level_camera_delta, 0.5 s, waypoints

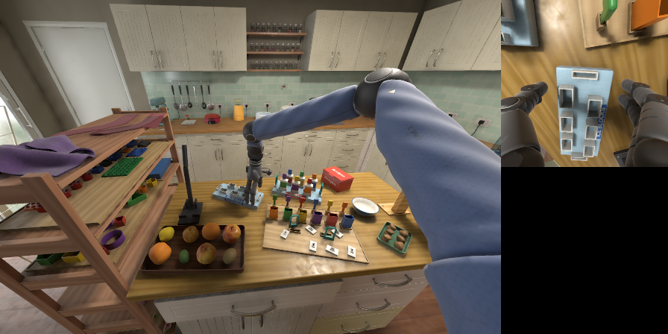R 24 573 719, 1 100 0, -37 0 -93, 130, tips 0 -78 176, 15 75 178, -15 75 178. Base. Head -5 30. Camera 640, 0 50 87, 100 0 0

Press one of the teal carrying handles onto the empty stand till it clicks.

R500488500500501501501t500500500i500501500m500500500 B500501500 E501500
